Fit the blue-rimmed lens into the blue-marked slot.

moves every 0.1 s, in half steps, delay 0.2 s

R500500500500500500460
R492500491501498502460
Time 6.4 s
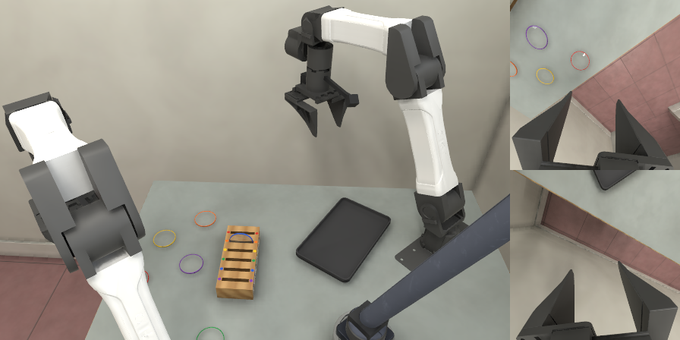C539 R538647464499600500419499441075 L419645375500600501420501440075

R476498475502494504460
R457496451502486505475
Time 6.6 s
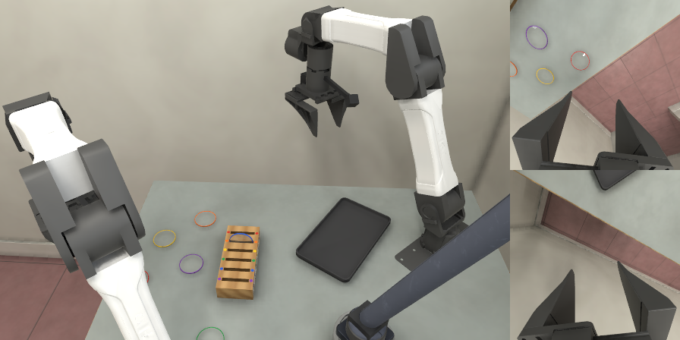C539 R537647463499600500420499440040 L419645375500600501420501440075

R432490425504476509500
R416488403504470509500
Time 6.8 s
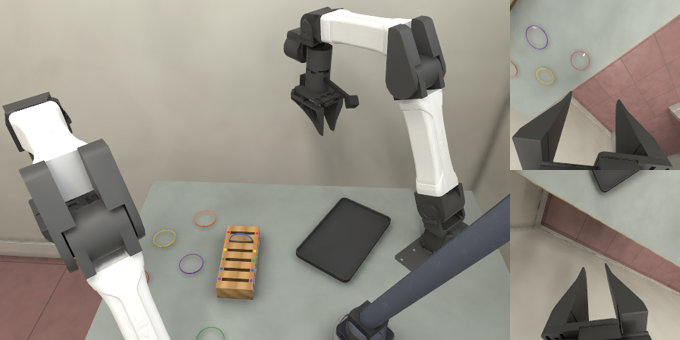C539 R534647459498600500423499437026 L419645375500600501420501440075

R408488390504466509500
R404492385506464508500
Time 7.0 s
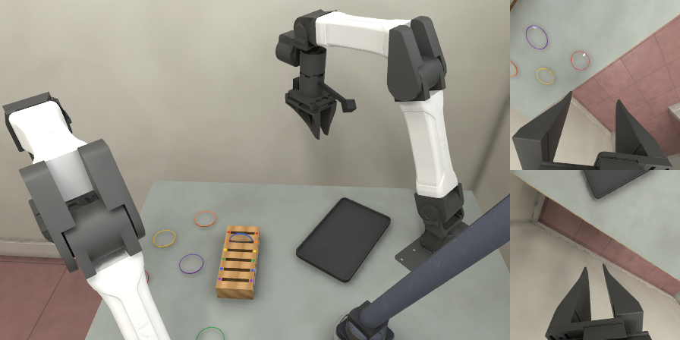C539 R530646454497600501427499431026 L419645375500600501420501440075

R405496382508464508500
R406500384508464508500
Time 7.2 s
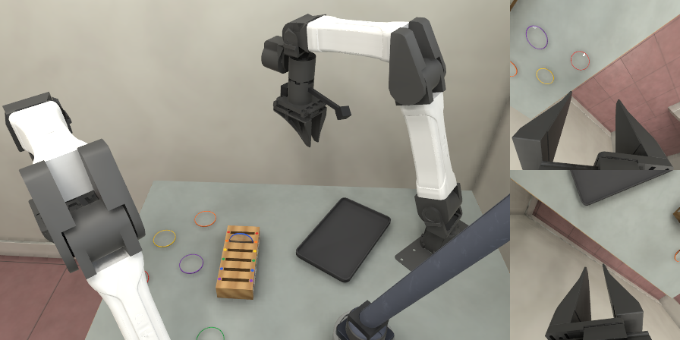C539 R523645444496600501435498424026 L419645375500600501420501440075

R407502386508464508500
R407506388508464508500
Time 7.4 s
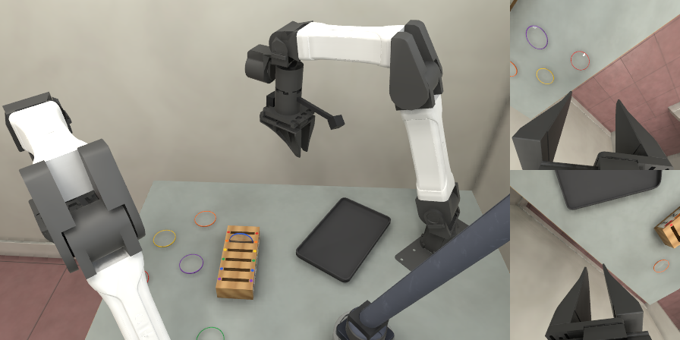C539 R516645435494600502444498417026 L419645375500600501420501440075

R406512388506462508500
R407522392506462508500
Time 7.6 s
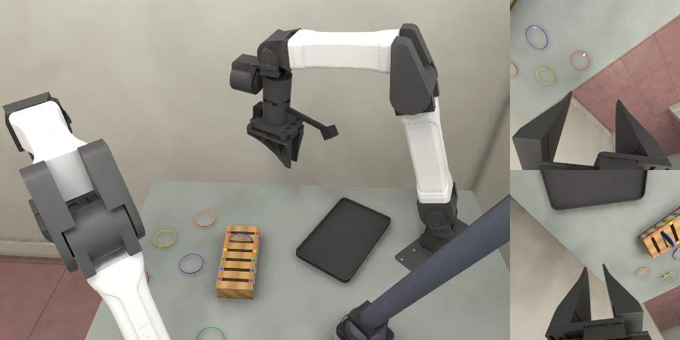C539 R509645425492600502454498411026 L419645375500600501420501440075

R408530394506460508500
R410536399506460508500
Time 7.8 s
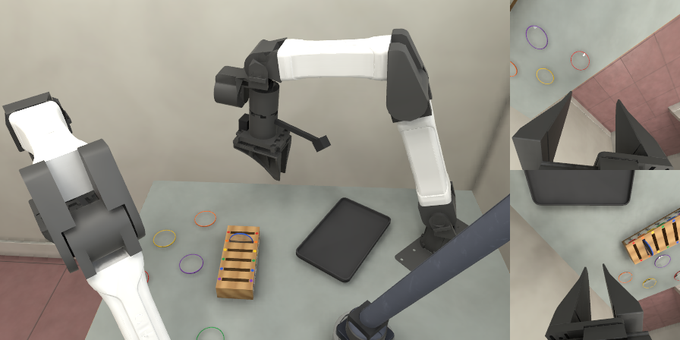C539 R502647416490599502464499407026 L419645375500600501420501440075

R413540405506462508500
R425536424505466507500
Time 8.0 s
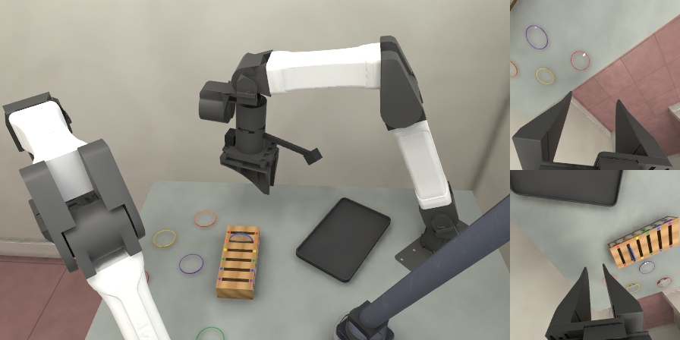C539 R496649407489599502474499403026 L419645375500600501420501440075

R442532442504474505500
R462524462503480503500
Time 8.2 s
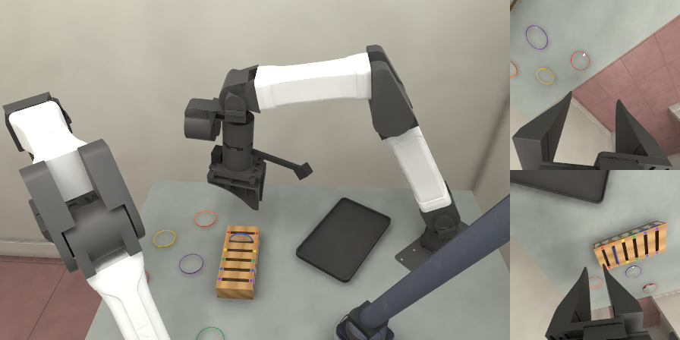C539 R490652400487599501483499401026 L419645375500600501420501440075

R477518477
R488510488
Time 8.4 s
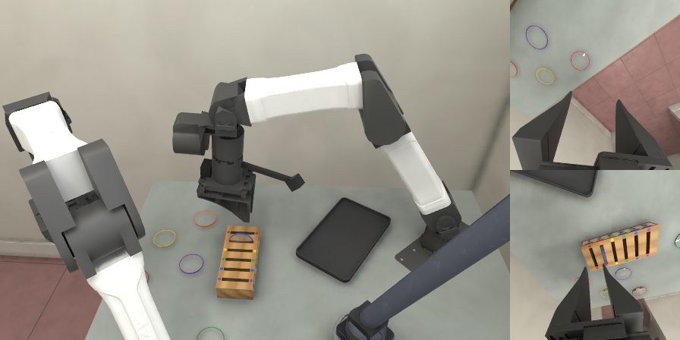C539 R486654396486599501489499401026 L419645375500600501420501440075

hold
R494504501
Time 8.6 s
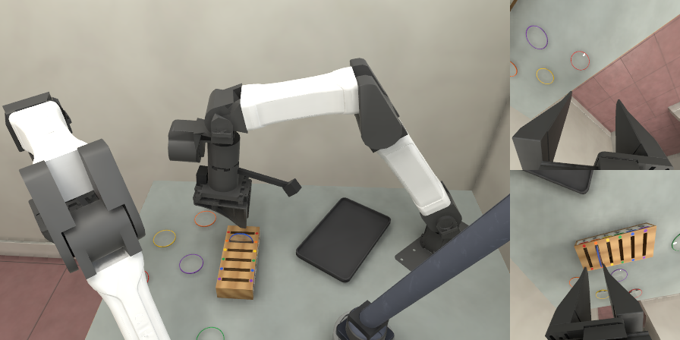C539 R486655394486599501491500400026 L419645375500600501420501440075

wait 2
R488508503504496505500
R480516500504494509500
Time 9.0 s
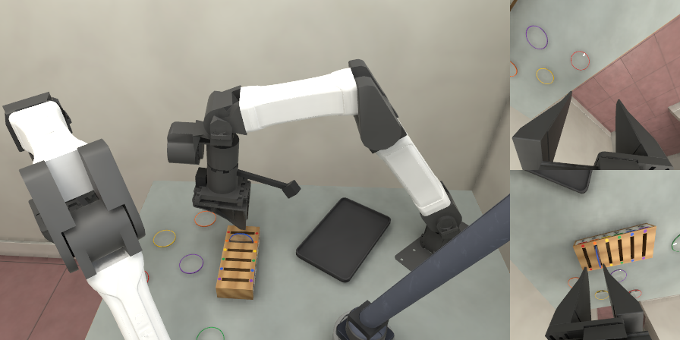C539 R485655394486599501491500400026 L419645375500600501420501440075

R478528499505494511500
R477536497506494513500
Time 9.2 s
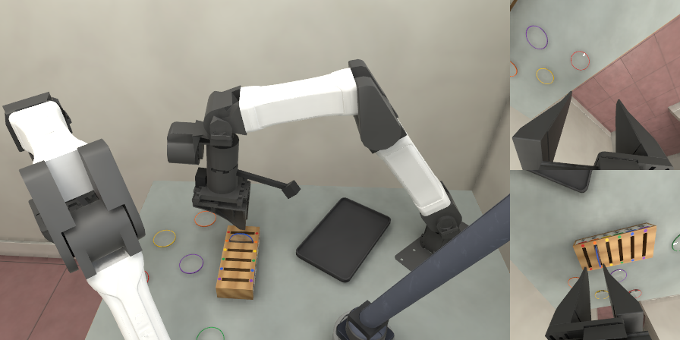C539 R485656394486599501492500400026 L419645375500600501420501440075

R481540495505494511500
R483540496
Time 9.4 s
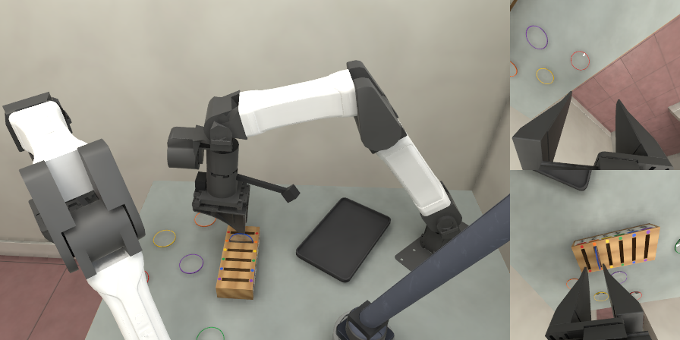C539 R485660393485599502493501400026 L419645375500600501420501440075

R488534497503496507500
R491522500502498505500
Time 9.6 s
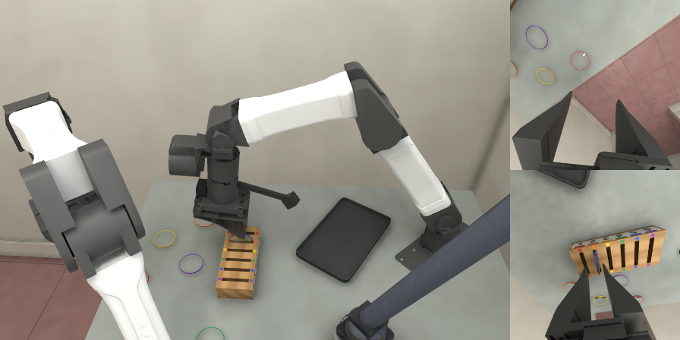C539 R485663393484599502494502400026 L419645375500600501420501440075

R491512500502498504500
hold
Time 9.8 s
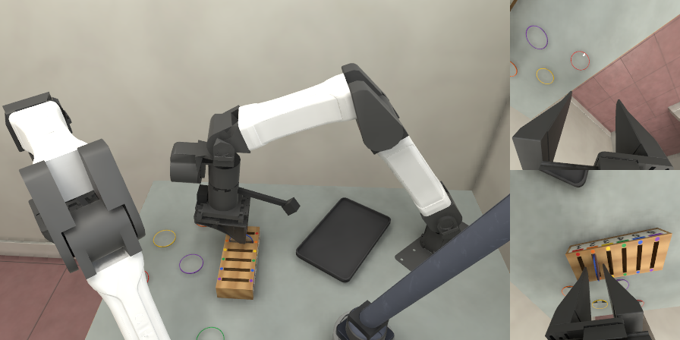C539 R485665393484599503494502400026 L419645375500600501420501440075

hold
hold
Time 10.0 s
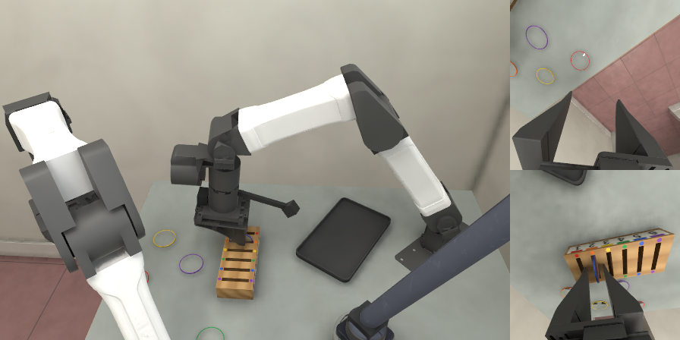C539 R484666392483599503494502400026 L419645375500600501420501440075

R496500502501498502480
hold
hold
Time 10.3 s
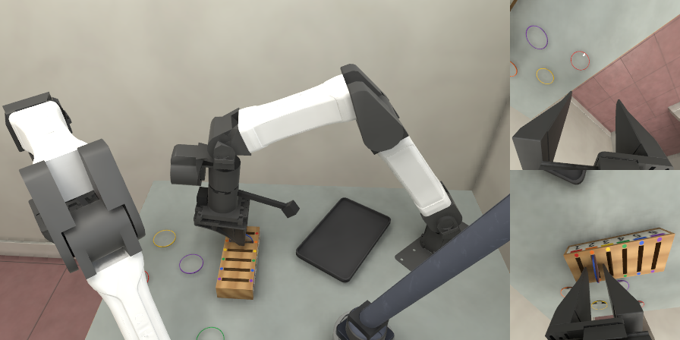C539 R484666392483599503494502400026 L419645375500600501420501440075

hold
R496498502
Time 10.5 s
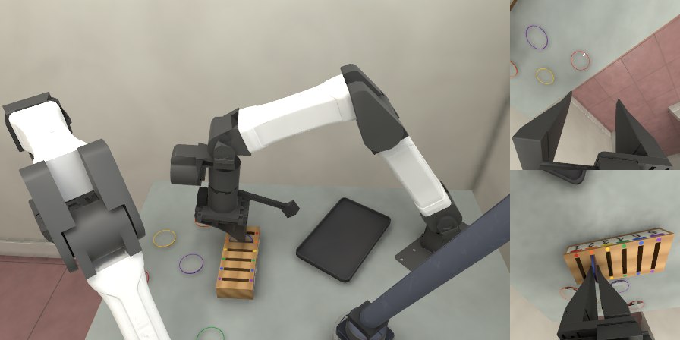C539 R484666392483599503495502400005 L419645375500600501420501440075

R503492501502498499497
R509486500503498497500
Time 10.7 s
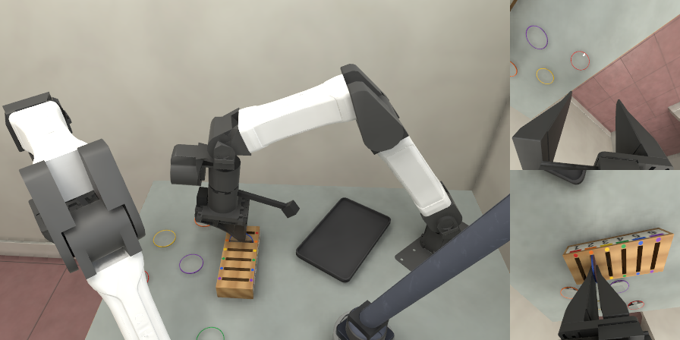C539 R484666393483599503495502400005 L419645375500600501420501440075

R513474501502498495500
R516466502502498495507
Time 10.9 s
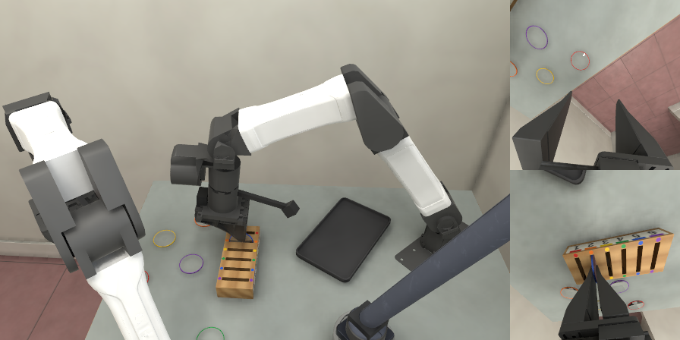C539 R484665392483599503495502400005 L419645375500600501420501440075

R516458502502500495500
R514454498
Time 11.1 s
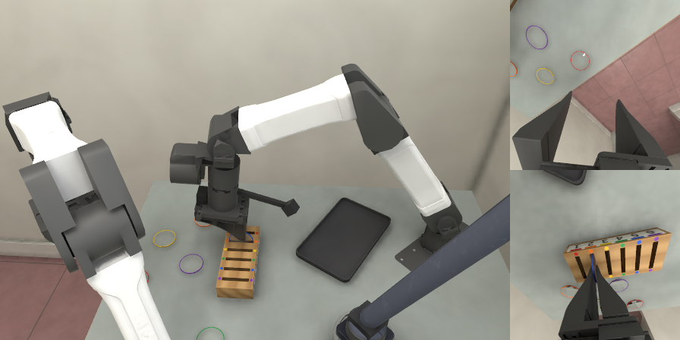C539 R484663392484599503495502400005 L419645375500600501420501440075

R510456487500504496500
R506462473501506497500
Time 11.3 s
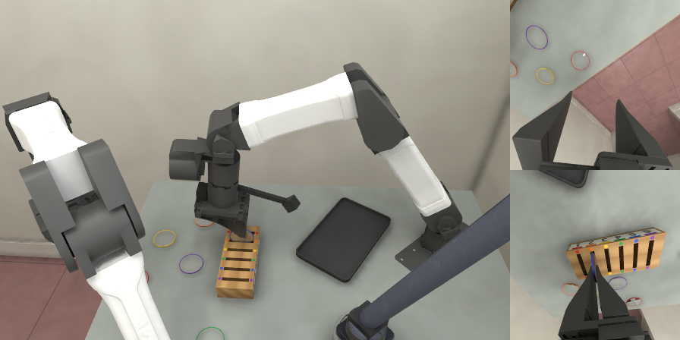C539 R485660392484599503495502400005 L419645375500600501420501440075

R503472453501508497500
R500486435
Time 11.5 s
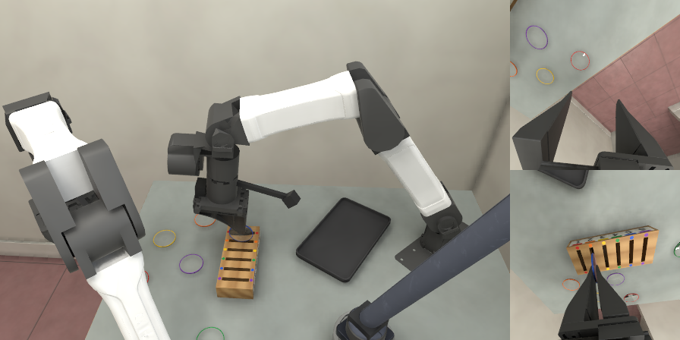C539 R484657391483599503495502400005 L419645375500600501420501440075

R498500426501506497500
R497508429
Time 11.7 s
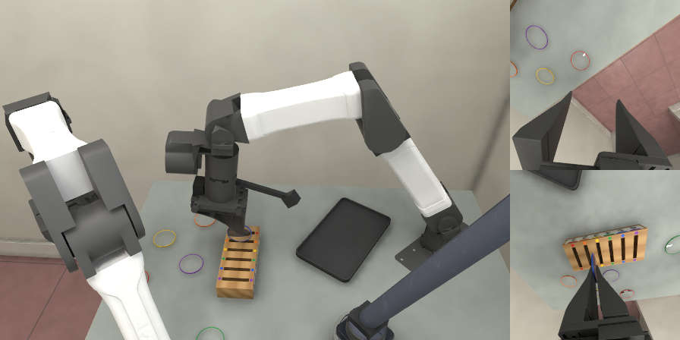C539 R483655385483598503495502400005 L419645375500600501420501440075

R497512443500506500500
R493512455499504503500
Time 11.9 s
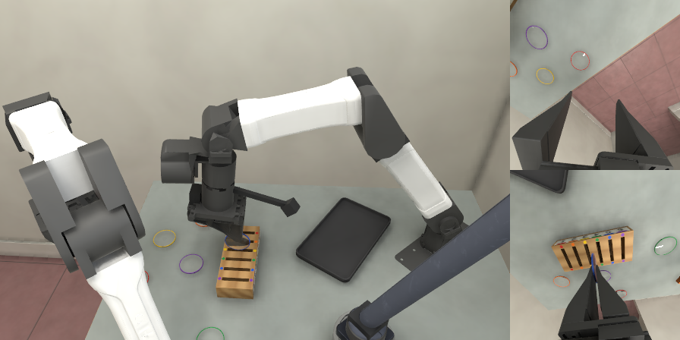C539 R483655380483599503495502400005 L419645375500600501420501440075

R492510473
R490510482
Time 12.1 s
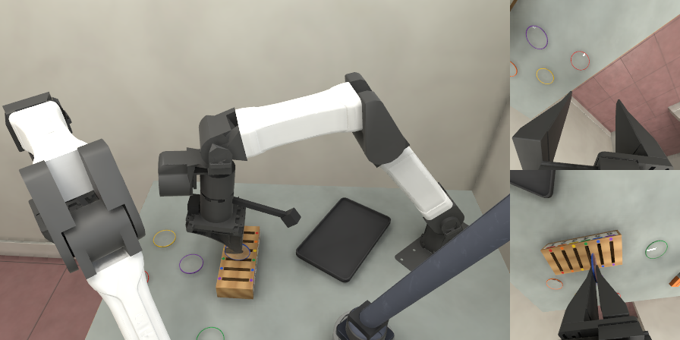C539 R483656376483599502495501400005 L419645375500600501420501440075

R492510491501502502500
hold
